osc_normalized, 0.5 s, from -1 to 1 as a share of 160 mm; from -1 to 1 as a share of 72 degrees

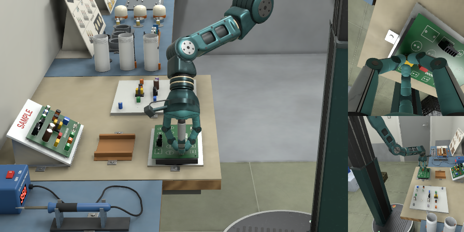R 323 358 32, 2 2 -100, 14 -99 -2, 5, tips 0 -9 152, 11 6 152, -10 6 152. Base. Camera 115 1656 749, 15 -89 -43, -99 -16 -2

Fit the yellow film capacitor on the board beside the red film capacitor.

[0.001, 0.001, -0.015, 0.000, 0.000, 0.000, 1.00, 0.000, -0.047, 0.023, 0.069, 0.038, 0.037, -0.074, 0.043, 0.042, 0.000, 0.000, 0.000]
